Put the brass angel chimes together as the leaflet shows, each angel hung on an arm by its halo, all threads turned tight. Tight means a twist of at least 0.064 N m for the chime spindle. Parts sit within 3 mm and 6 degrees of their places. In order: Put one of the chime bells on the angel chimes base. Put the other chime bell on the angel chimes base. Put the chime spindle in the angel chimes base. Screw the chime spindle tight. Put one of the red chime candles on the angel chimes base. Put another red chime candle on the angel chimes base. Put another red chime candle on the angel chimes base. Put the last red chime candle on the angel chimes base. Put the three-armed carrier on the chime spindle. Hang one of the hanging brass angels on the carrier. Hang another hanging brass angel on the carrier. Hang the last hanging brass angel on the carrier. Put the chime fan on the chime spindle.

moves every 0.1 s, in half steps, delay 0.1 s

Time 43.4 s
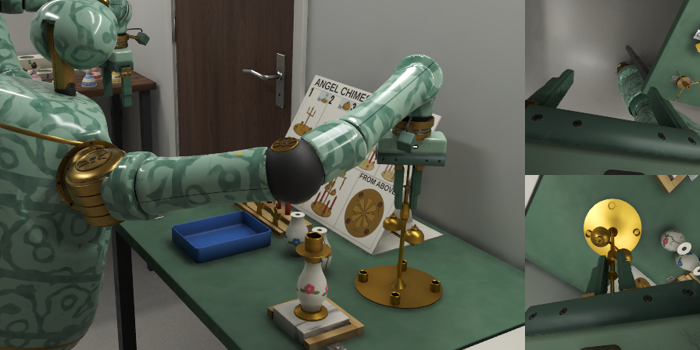C520 R562620535500600500404500529015e511587491 L413612679500600500554500416110e342549665

R500500500502608499500
R500500500502608499500e499504496
R498500501500606500500
R498500501500606500500
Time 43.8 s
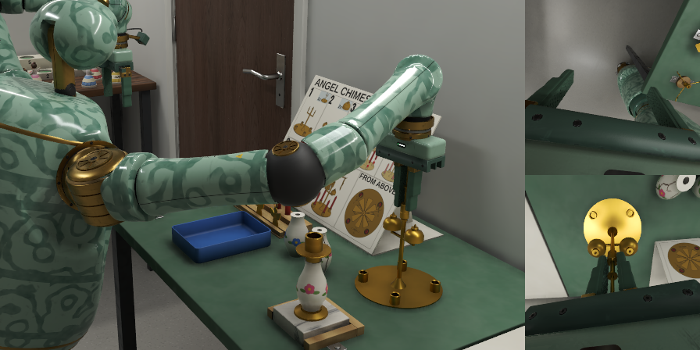C520 R562620535500600500455500589015e511588491 L413612679500600500554500416110e342549665

R500500500500598500500
R500500500500562500500
R500500500502524499500
hold
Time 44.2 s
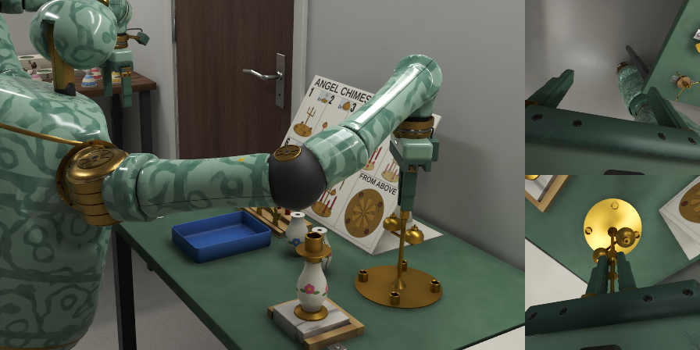C520 R562620535500600500501500600015e511590491 L413612679500600500554500416110e342549665

hold
R500500500500498500511
hold
R500500500500500500500
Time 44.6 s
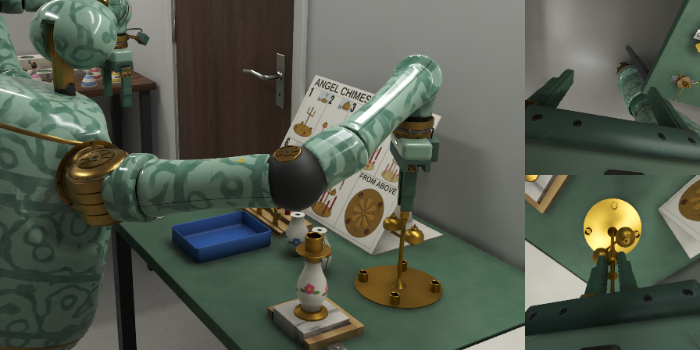C520 R563620535500600500500500600026e511590491 L413612679500600500554500416110e342549665

hold
R497498499500492500500
R497498499500456500500
R500498500500418500500
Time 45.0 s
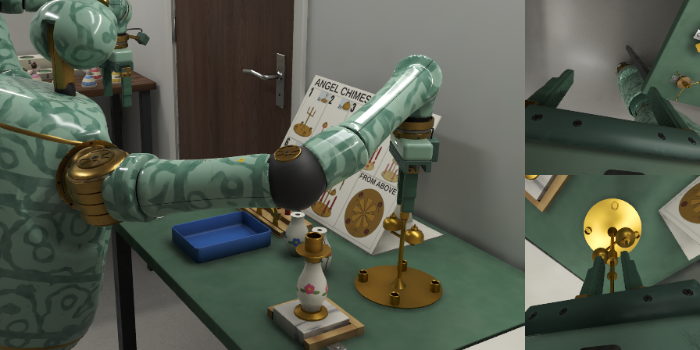C520 R562620535500600500487500599026e511589491 L413612679500600500554500416110e342549665

R500498500500398500500
R500498500500396500500
R499498498500396500500
R499498498500394500500
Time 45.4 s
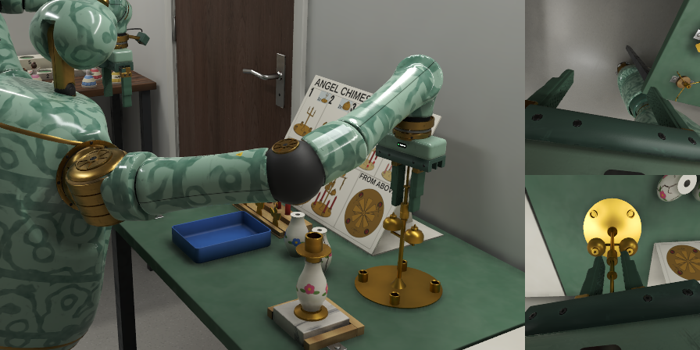C520 R563620535500600500421500562026e510587491 L413612679500600500554500416110e342549665

R497498499500396500500
R498498501500396500500
R500498500500396500500
R500500500500396500500
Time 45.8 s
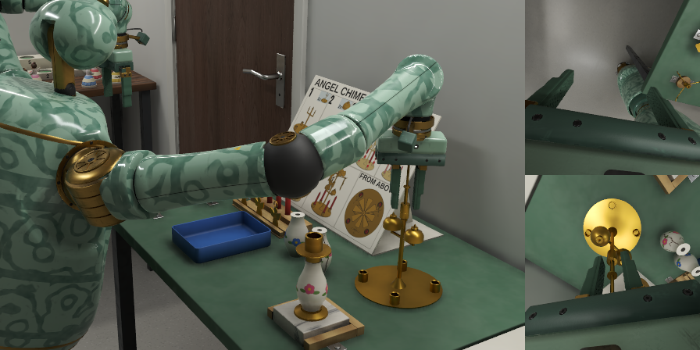C520 R562620535500600500400500497026e510585490 L413612679500600500554500416110e342549665

R499498498500396500500
R499498498499394498500
R497498499500396500500
R497500499500396500500
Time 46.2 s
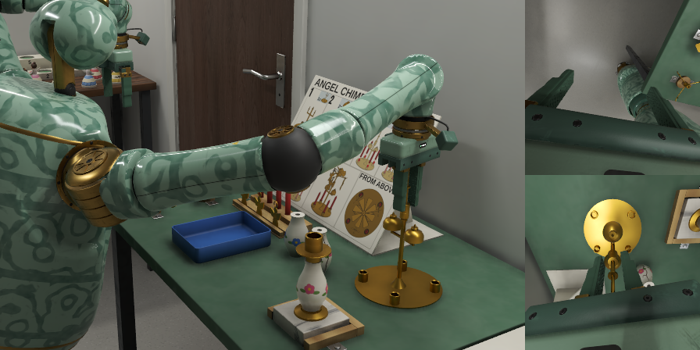C520 R562620535500600500439500421026e509582490 L413612679500600500554500416110e342549665

R500498500500394500500
R500498500500396500500
R500498500500394500500
R499498498500394500500
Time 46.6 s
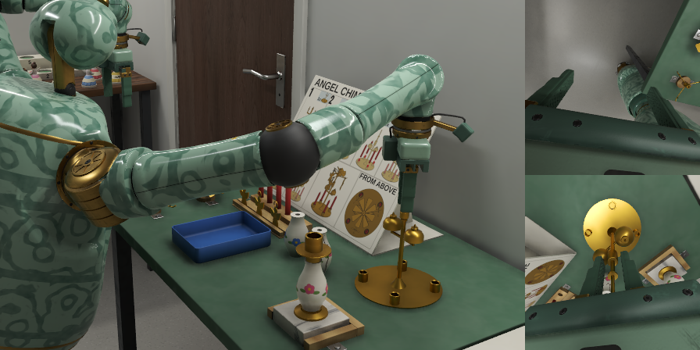C520 R563620535500600500513500401026e508580490 L413612679500600500554500416110e342549665

R497498499500396500500
R498498501500396500500
R500500500500396500500
R500500500500396500500
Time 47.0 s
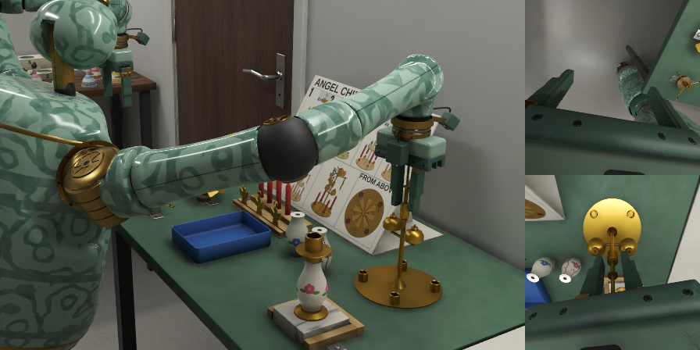C520 R563620535500600500580500440026e508578490 L413612679500600500554500416110e342549665

R499498498500396500500
R497498499500396500500
R497498499500396500500
R500498500500402500500
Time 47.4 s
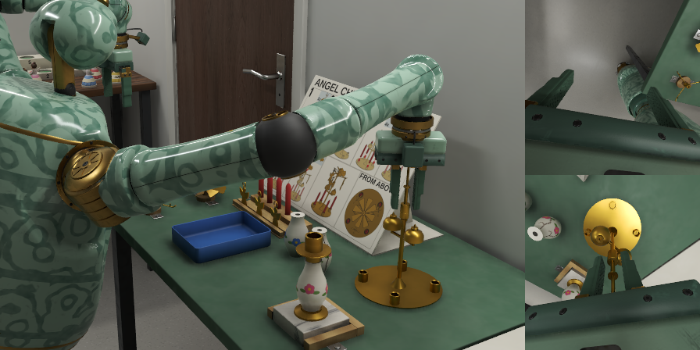C520 R562620535501600500599499514026e507577490 L413612679500600500554500416110e342549665

R500500500501440502500
R499500498500480500500
hold
R500498500500500500500
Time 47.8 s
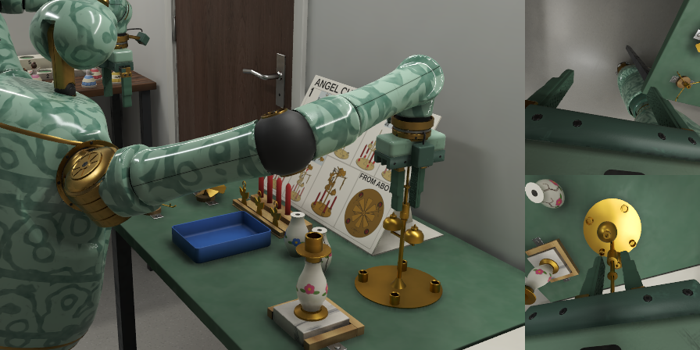C520 R563620535500600500592500540026e507576490 L413612679500600500554500416110e342549665

hold
hold
R497500499500500500475
hold
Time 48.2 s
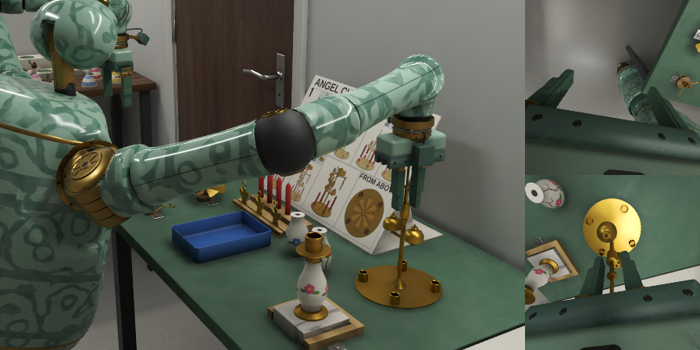C520 R563620535500600500592500540017e507576490 L413612679500600500554500416110e342549665

hold
hold
R499498498500508500500
R499498498500544500500
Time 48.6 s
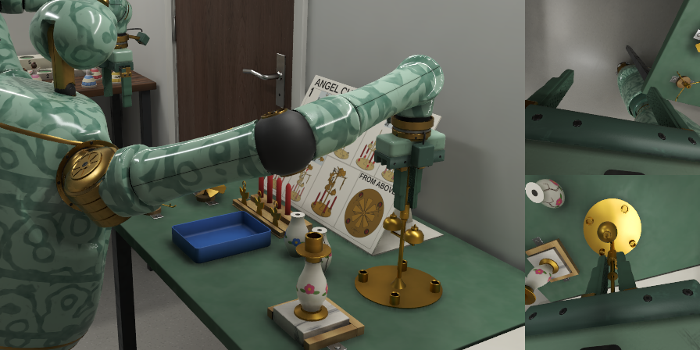C520 R563620535500600500592500540015e507576490 L413612679500600500554500416110e342549665

R500498500500584500500
R500498500500602500500
R500500500500604500500
R499500498500604500500
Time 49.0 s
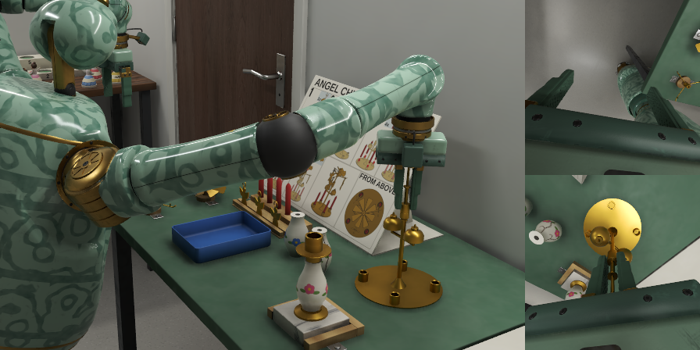C520 R563620535500600500596500471015e508578490 L413612679500600500554500416110e342549665

R497500499500606500500
R497500499500604500500
R497500499500604500500
R500500500500604500500
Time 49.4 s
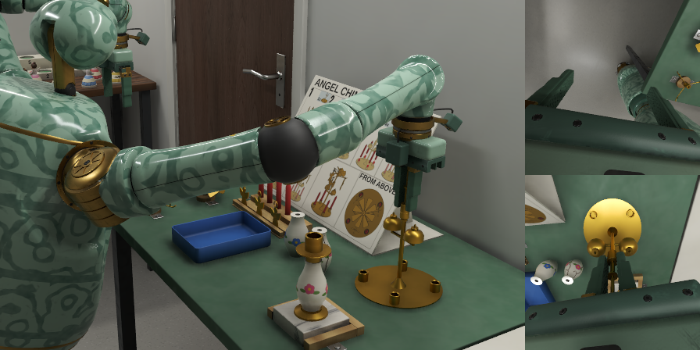C520 R563620535500600500546500411015e508580490 L413612679500600500554500416110e342549665

R500500500500604500500
R500500500499606498500
R498500501499606498500
R498500501500604500500
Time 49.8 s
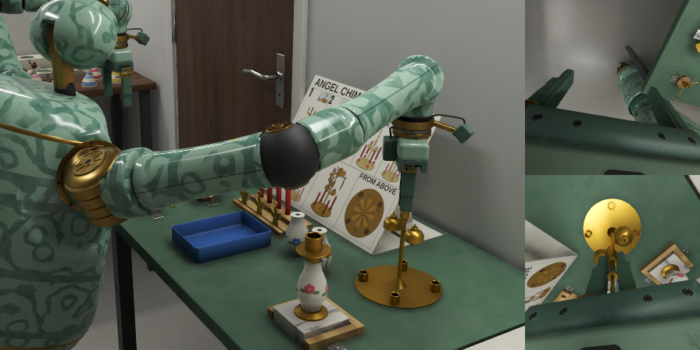C520 R563620535500600500479500402015e509581490 L413612679500600500554500416110e342549665

R498500501500604500500
R500500500500606500500
R500500500502606499500
R500500500502604499500e501504497
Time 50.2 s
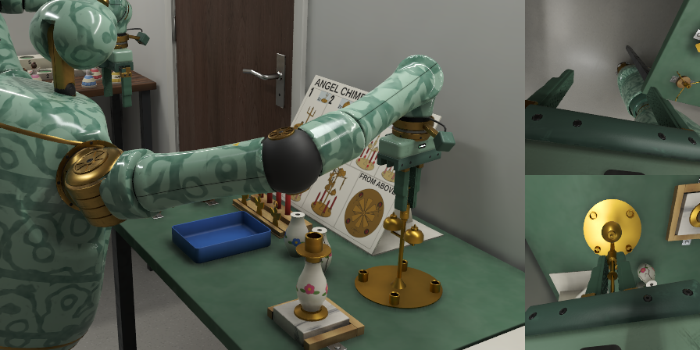C520 R563620535500600500411500455015e509584490 L413612679500600500554500416110e342549665

R497500499502604499500
R497500499500604500500
R500500500500604500500
R500500500500606500500
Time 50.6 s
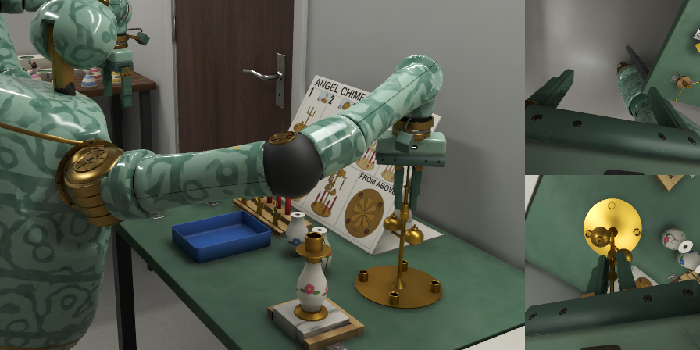C520 R563620535500600500405500531015e510585490 L413612679500600500554500416110e342549665

R500500500500606500500
R500500500502604499500
R500500500502604499500
R500500500500604500500
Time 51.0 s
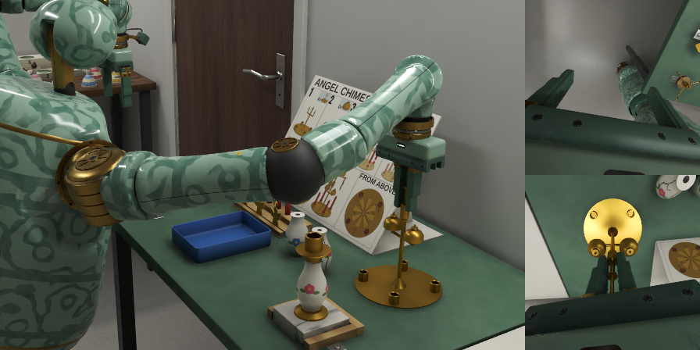C520 R563620535500600500446500584015e510587490 L413612679500600500554500416110e342549665

R498500501500598500500
R498500501502560499500
R498500501502522499500
hold
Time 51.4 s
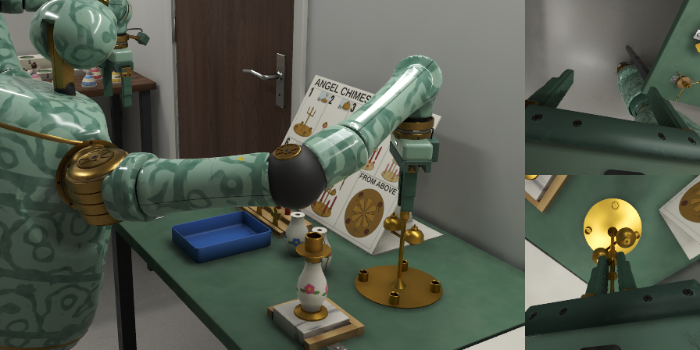C520 R563620535500600500500500600015e511589491 L413612679500600500554500416110e342549665

hold
R499500498500500500511
hold
hold
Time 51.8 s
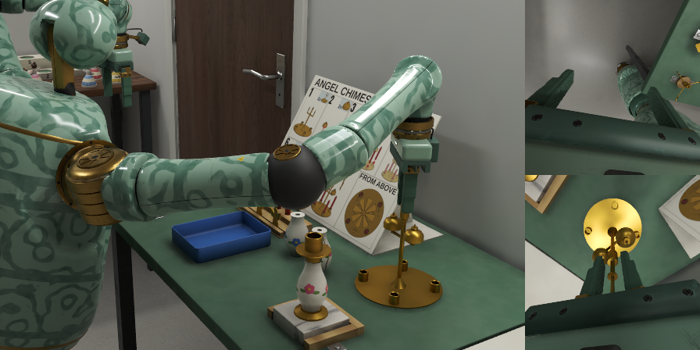C520 R563620535500600500501500600026e511589491 L413612679500600500554500416110e342549665

hold
R498498501500492500500
R498498501500456500500
R500498500500416500500
R499498498500400500500
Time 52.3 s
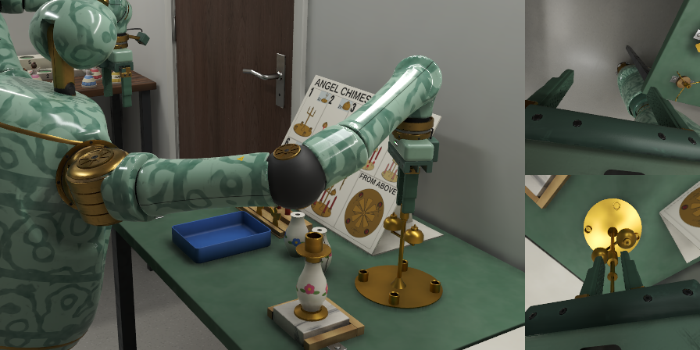C520 R563620535500600500478500598026e511588491 L413612679500600500554500416110e342549665

R500498500500396500500
R498496501500394500500
R498498501500394500500
R499498498500396500500
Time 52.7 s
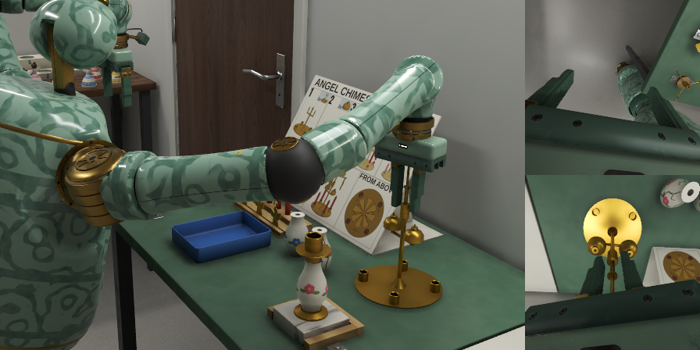C520 R562620535500600500416500554026e510586490 L413612679500600500554500416110e342549665

R499498498500396500500
R499498498500394500500
R497500499500394500500
R500498500499396498500
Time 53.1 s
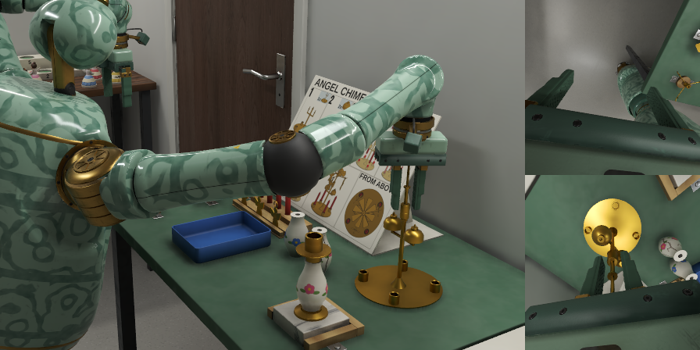C520 R563620535500600500401500487026e509584490 L413612679500600500554500416110e342549665

R500498500499396498500
R500498500500396500500
R497500499500396500500
R497498499500394500500
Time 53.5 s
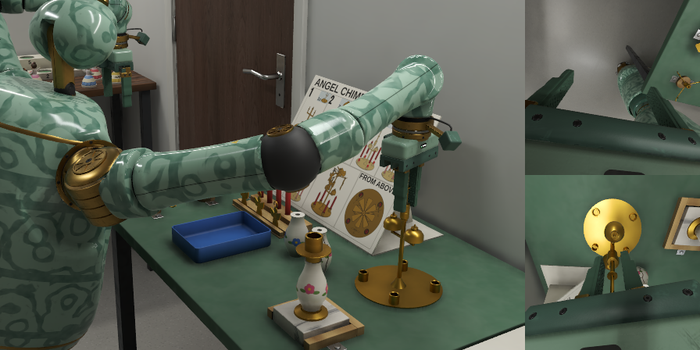C520 R563620535500600500439500421026e509582490 L413612679500600500554500416110e342549665

R499498498500394500500
R500498500500396500500
R500500500500396500500
R500498500500394500500
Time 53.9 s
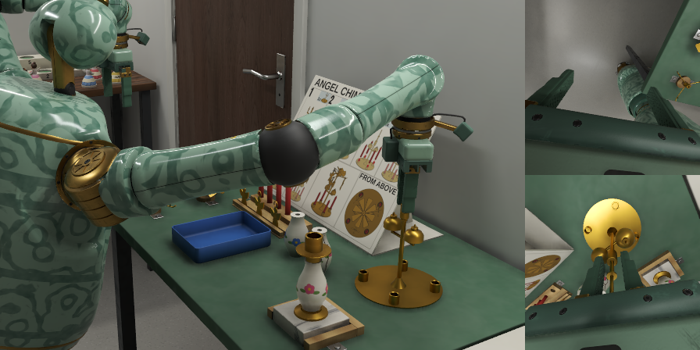C520 R562620535500600500523500403026e508579490 L413612679500600500554500416110e342549665

R500498500500396500500
R497498499500396500500
R497498499500394500500
R499498498500396500500
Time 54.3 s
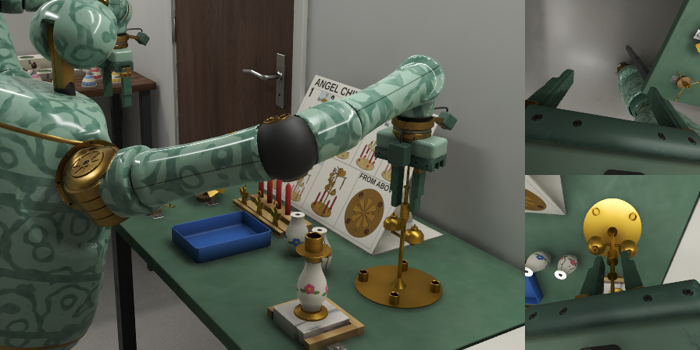C520 R562620535500600500580500439026e508578490 L413612679500600500554500416110e342549665

R500500500500396500500
R500500500500394500500
R497498499500402500500
R497498499500438500500
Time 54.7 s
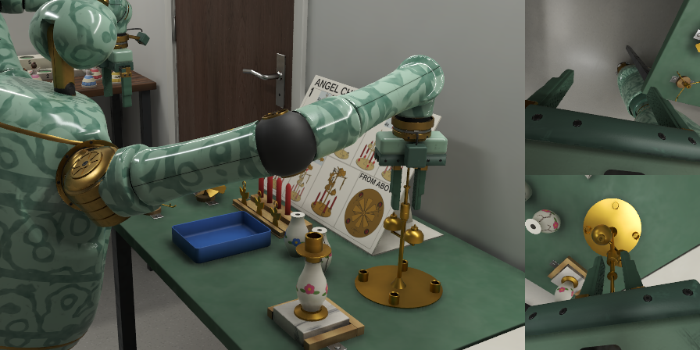C520 R563620535500600500597500523026e507576490 L413612679500600500554500416110e342549665

hold
hold
hold
R500498500500500500475
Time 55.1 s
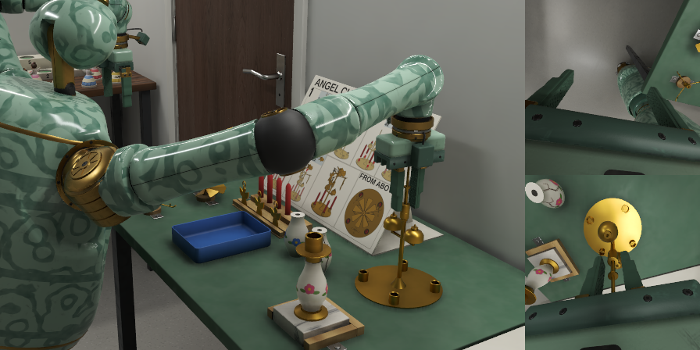C520 R562620535500600500592500540026e507576490 L413612679500600500554500416110e342549665

hold
hold
hold
R499500498500524500500
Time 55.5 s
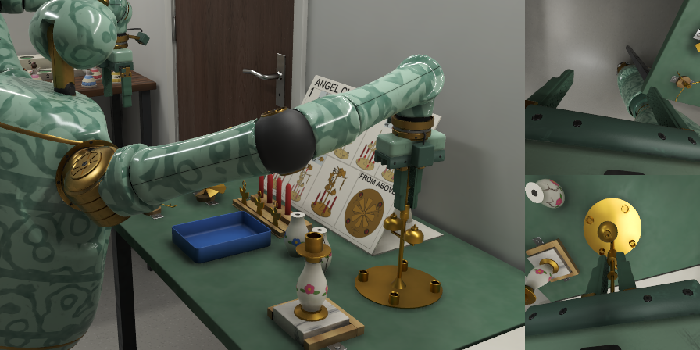C520 R563620535500600500592500540015e507576491 L413612679500600500554500416110e342549665

R499500498500566500500
R499500498500596500500
R499500498500602500500
R500500500500604500500
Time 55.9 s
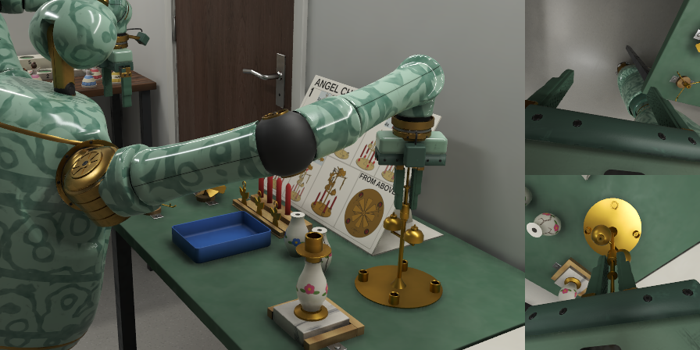C520 R563620535500600500598500480015e507577490 L413612679500600500554500416110e342549665

R500502500500606500500
R499502498499606498500
R499502498499604498500
R499502498502604499500
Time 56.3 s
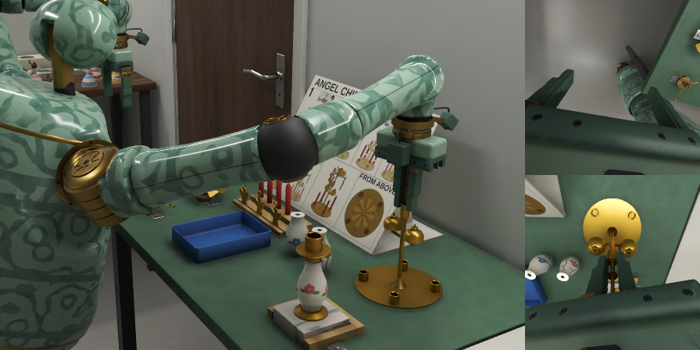C520 R563620535500600500563500422015e508578490 L413612679500600500554500416110e342549665

R499502498500606500500
R499502498500604500500
R500502500500604500500
R500502500500606500500
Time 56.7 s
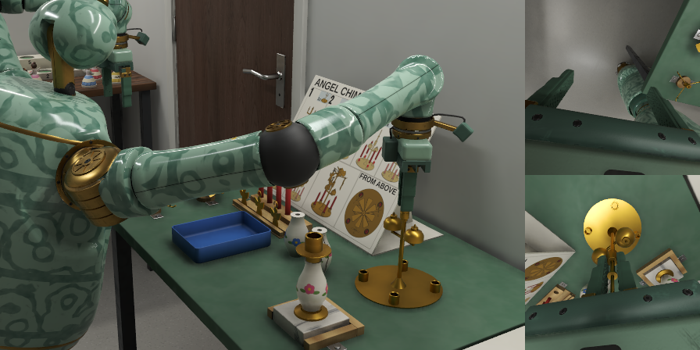C520 R563620535500600500489500401015e508581490 L413612679500600500554500416110e342549665

R499502498500606500500
R499502498500606500500
R499502498500604500500
R499502498500604500500
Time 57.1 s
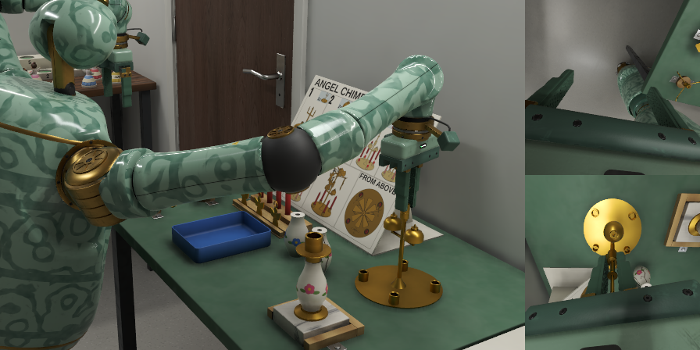C520 R563620535500600500422500438015e509583490 L413612679500600500554500416110e342549665

R499502498500606500500
R499502498500606500500
R499502498500606500500
R497502499500606500500
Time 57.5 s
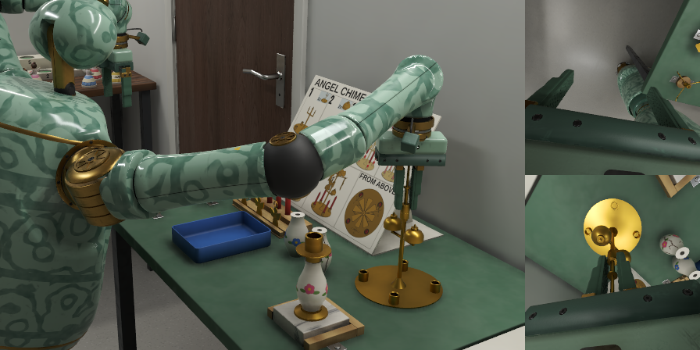C520 R563620535500600500403500522015e510586490 L413612679500600500554500416110e342549665

R497502499500604500500
R498502501500604500500
R500502500500604500500
R500502500500604500500
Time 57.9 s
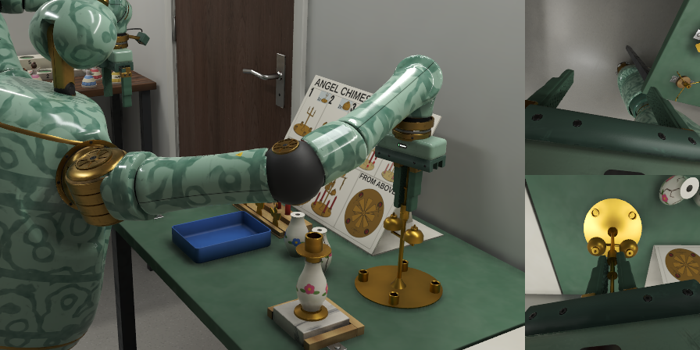C520 R563620535500600500447500585015e511588491 L413612679500600500554500416110e342549665

R498502501502604499500
R498502501502582499500
R498502501500540500500
hold
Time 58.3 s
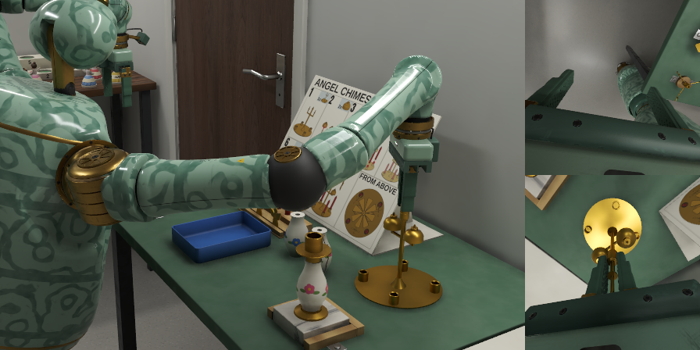C520 R563620535500600500500500600015e511590491 L413612679500600500554500416110e342549665

hold
R500500500500500500500
hold
hold
hold
R500500500500500500500
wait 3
R500500500500500500512
hold
hold
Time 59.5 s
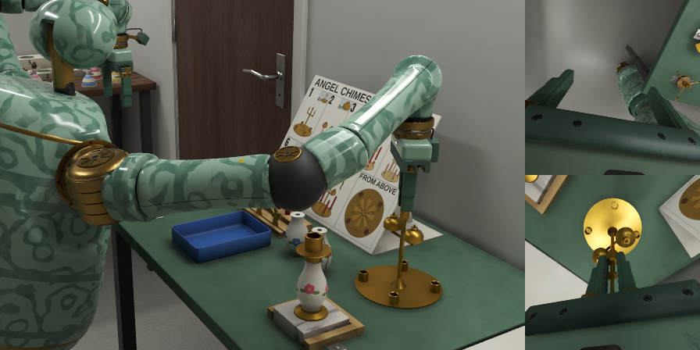C520 R563620535500600500502500600026e511590491 L413612679500600500554500416110e342549665

hold
hold
R497498499500470500500
R497500499500428500500
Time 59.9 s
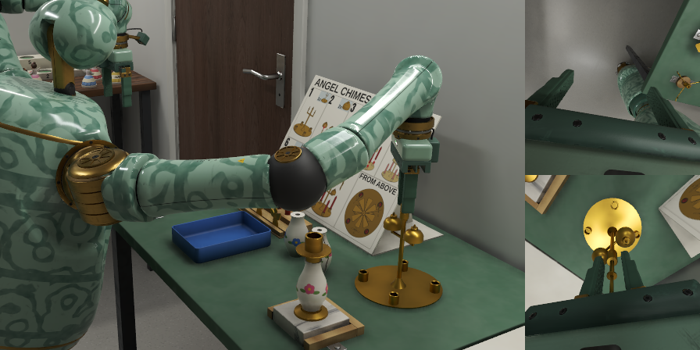C520 R563620535500600500493500600027e511590491 L413612679500600500554500416110e342549665

R498500501500402500500
R500498500500396500500
R500498500500396500500
R497498499500394500500
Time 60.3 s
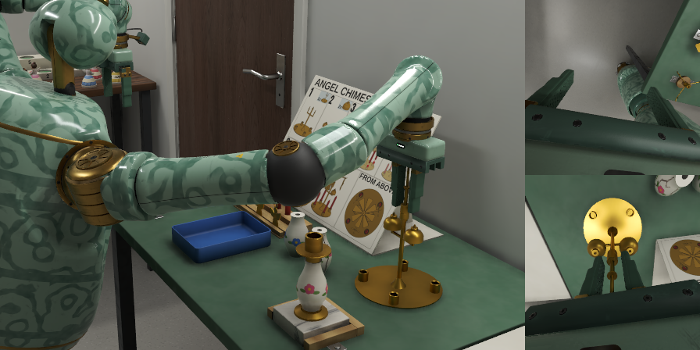C520 R563620535500600500427500568027e510587490 L413612679500600500554500416110e342549665

R497498499500394500500
R499498498500396500500
R500498500500396500500
R500498500500396500500
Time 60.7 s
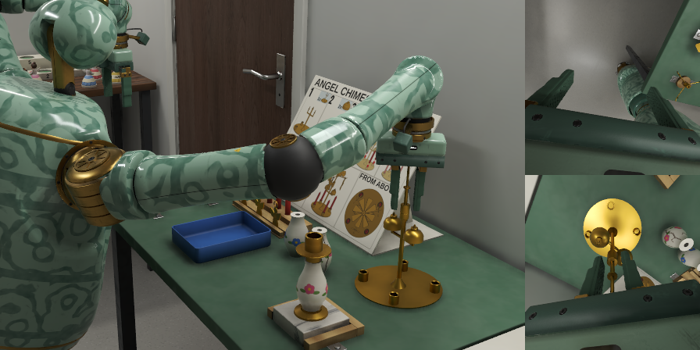C520 R563620535500600500400500506027e510586490 L413612679500600500554500416110e342549665

R498498501500396500500
R499498498500396500500
R499500498499396498500
R499498498499396498500
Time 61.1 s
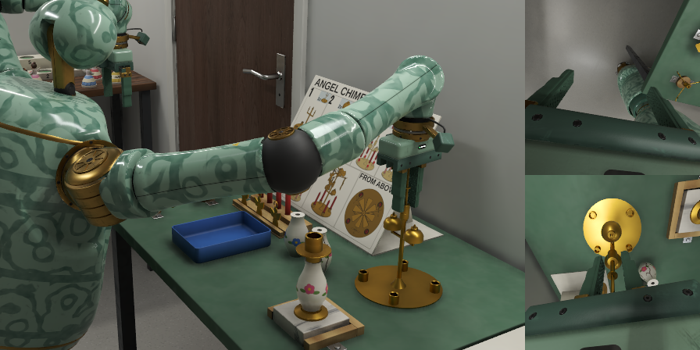C520 R563620535500600500426500433027e509583490 L413612679500600500554500416110e342549665

R497498499500396500500
R500498500500394500500
R500500500500394500500
R498500501500396500500
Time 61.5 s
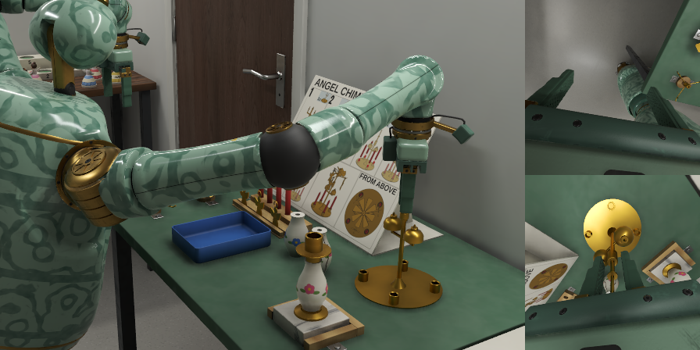C520 R563620535500600500506500400027e508581490 L413612679500600500554500416110e342549665

R498498501500396500500
R499498498500396500500
R499498498500396500500
R500498500500396500500
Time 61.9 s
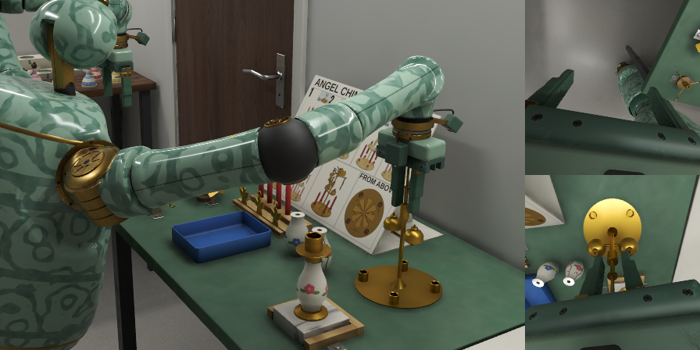C520 R563620535500600500567500426027e508579490 L413612679500600500554500416110e342549665

R498498501500394500500
R499498498500394500500
R499498498500394500500
R499500498500396500500
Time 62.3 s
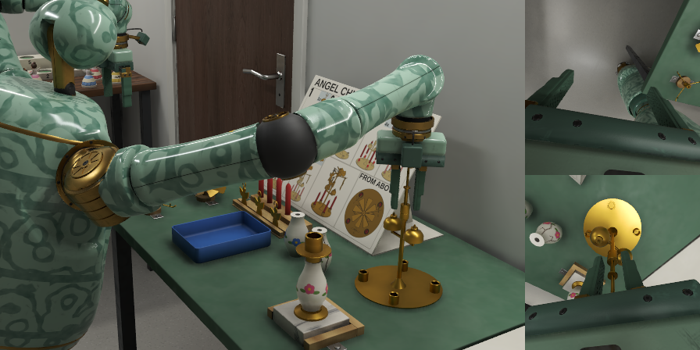C520 R563620535500600500600500506027e507577490 L413612679500600500554500416110e342549665

R498500501500424500500
R498498501500464500500
hold
hold
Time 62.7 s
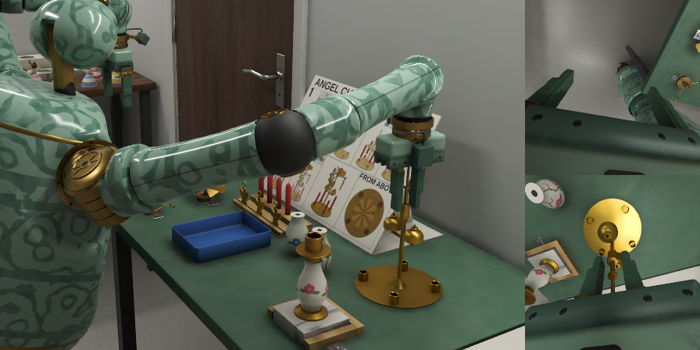C520 R562620535500600500591500540027e507576490 L413612679500600500554500416110e342549665

R499500498500502500474
hold
hold
hold
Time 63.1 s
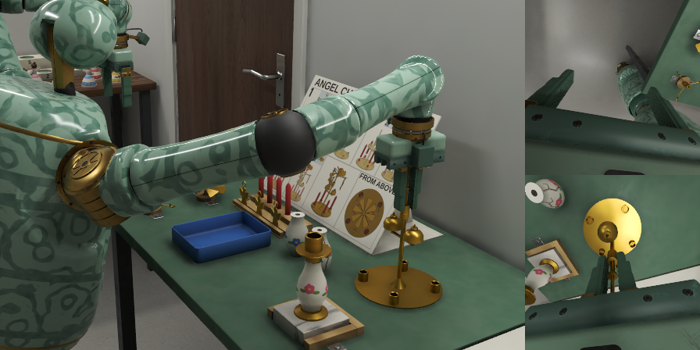C520 R563620535500600500592500540015e507576490 L413612679500600500554500416110e342549665

hold
R500500500500526500500
R500500500500570500500
R500500500500596500500
R500500500500604500500
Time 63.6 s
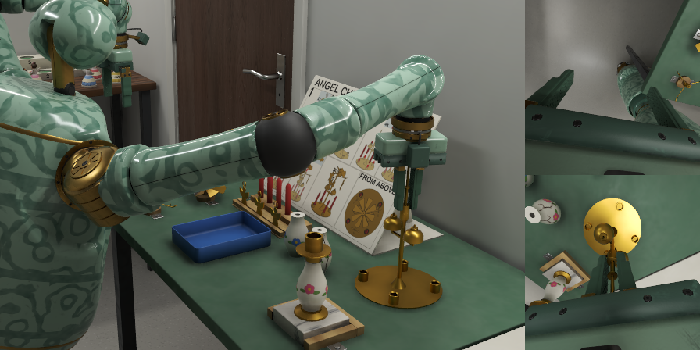C520 R563620535500600500600500497015e507577490 L413612679500600500554500416110e342549665

R500500500500604500500
R499502498500606500500
R499502498499606498500
R500502500499604498500
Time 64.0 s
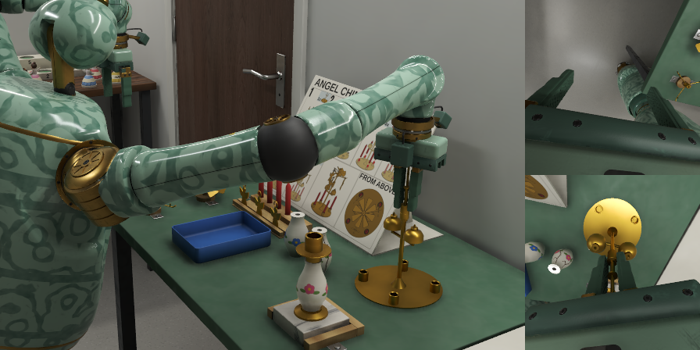C520 R563620535500600500568500427015e508579490 L413612679500600500554500416110e342549665

R500502500500604500500
R500502500502604499500
R500502500500606500500
R499502498500604500500
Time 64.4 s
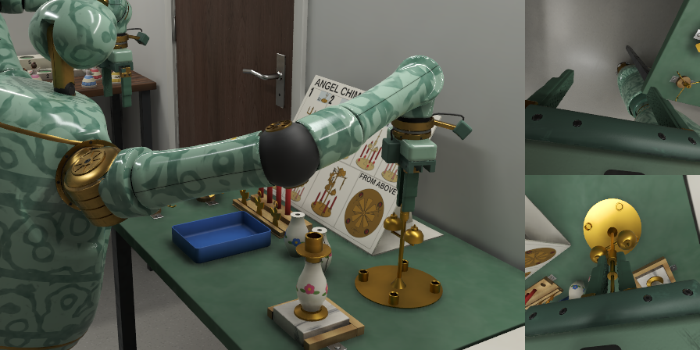C520 R563620535500600500507500400015e508581490 L413612679500600500554500416110e342549665

R500502500500604500500
R500502500500606500500
R499502498500606500500
R499502498500604500500
